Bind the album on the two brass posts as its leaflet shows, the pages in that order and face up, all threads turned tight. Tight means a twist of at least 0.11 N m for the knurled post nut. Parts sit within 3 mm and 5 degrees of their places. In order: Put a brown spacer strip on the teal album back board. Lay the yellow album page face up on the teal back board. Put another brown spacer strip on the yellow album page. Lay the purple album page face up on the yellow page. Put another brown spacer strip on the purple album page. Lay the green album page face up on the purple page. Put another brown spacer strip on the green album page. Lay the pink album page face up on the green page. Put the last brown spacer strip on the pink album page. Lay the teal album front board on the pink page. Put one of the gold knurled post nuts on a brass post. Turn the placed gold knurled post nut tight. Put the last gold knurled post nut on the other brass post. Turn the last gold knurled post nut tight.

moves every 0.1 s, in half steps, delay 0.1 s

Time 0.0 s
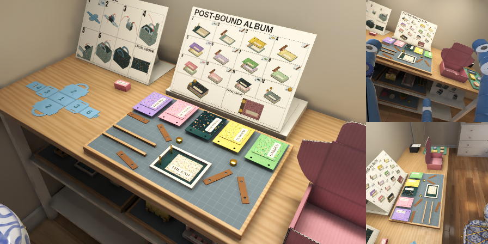C538 R447573282551506586584517448142t500418647i571541647m429541647e396508278

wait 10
R498500499t500506500i495497500m505497500
R499500497t500512500i490494500m510494500
R499500497t500511500i490494500m510494500
Rt500509499i491495499m509495499
Rt500506500i491495500m509495500
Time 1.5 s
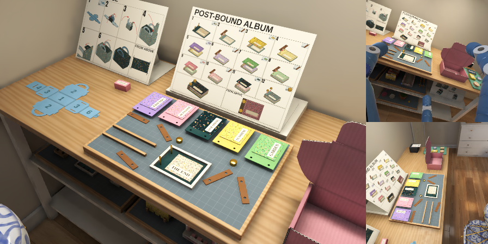C538 R447574281551506586584517448125t500429647i561535647m439535647e396508278

Rt500505500i490495500m510495500
Rt500506500i490494500m510494500
Rt500507500i490494500m510494500 B502499500
Rt500508500i496498500m504498500 B508494502
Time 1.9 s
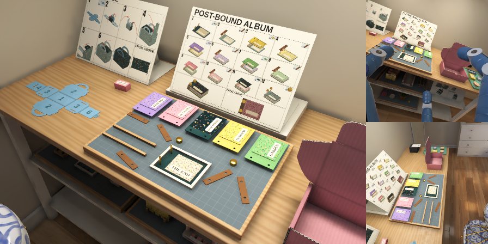C538 R447574281551506586584517448102t500437647i550529647m450529647e396508278

Rt500508500i496498500m504498500 B518486506
Rt500508500i497498500m503498500 B528478509
Rt500499500i496498500m504498500 B537472511
Rt500507500i485491498m515491498 B543469512
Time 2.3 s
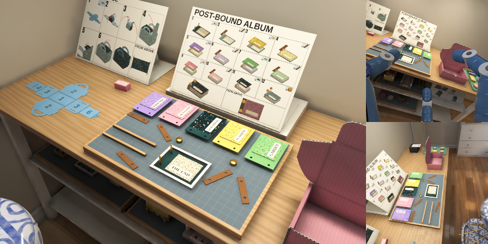C538 R455574284550506586585517450086t500447647i544525647m456525647e405508280

Rt500503500i500499500m500499500 B546467513
Rt500504500i503502500m497502500 B546466513
B544467513
Ri503502500m497502500 B538472511
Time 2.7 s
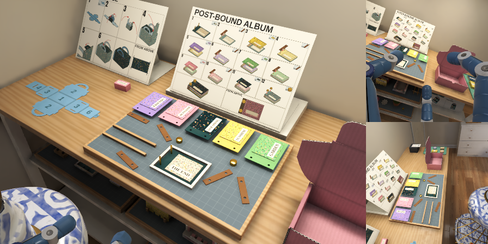C538 R478574294547506588587517453077t500451647i539522647m461522647e428508288

R496498500 B530478509
B520485506
B510492503
hold
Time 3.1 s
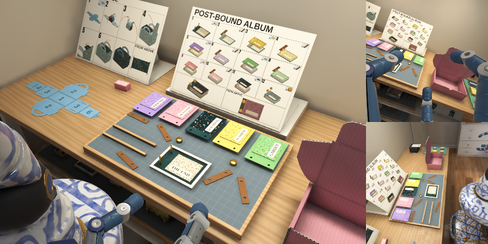C538 R495574301544507589588517455081t500452647i542524647m458524647e444508294

hold
hold
hold
hold
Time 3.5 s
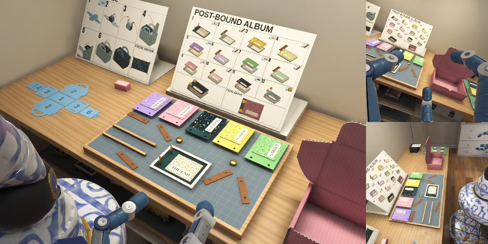C538 R495574301544506589588517455081t500452647i542524647m458524647e445508294

R501502503501498503500
R504506509501494507500
R508512518499490513500
R510518526498486520500
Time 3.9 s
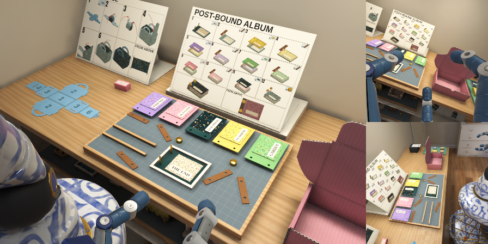C538 R496574302541508591588520458081t500452647i542524647m458524647e445508294

R512522532495484525500
R513526539493480528500e526500515
R513532546492476535500e532500516
R513538551487476539500e533500519
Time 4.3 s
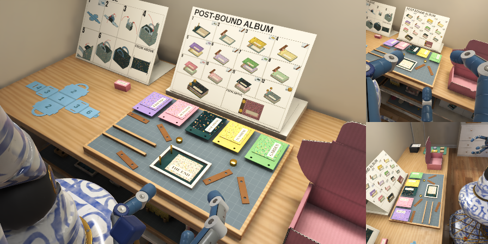C538 R497580310526518595588536469081t500452647i542524647m458524647e449508295

R510540556484474541500e533498523
R508542559478472543500e534500526
R505546560473472544500e534500530
R503548564468472544500e534500537
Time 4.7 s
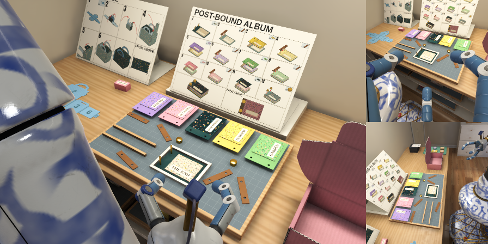C538 R498591324494537593576562480081t500452647i542524647m458524647e459509301

R502548565463474541500e533500544
R501550564456474537500e530500549
R500550562452476533500e526498551
R502546563450478525500e520498555
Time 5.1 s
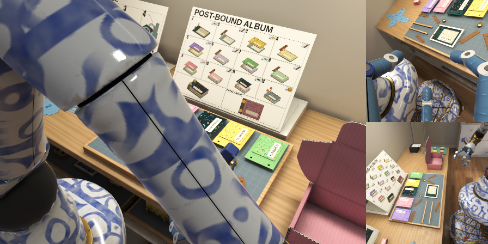C538 R497601336467555577563574474081t500452647i542524647m458524647e464509308

R501544564446480518500e513498558
R501544567444482510500e509498562
R503540568446486502500e503498564
R502536570450488495500e497500563
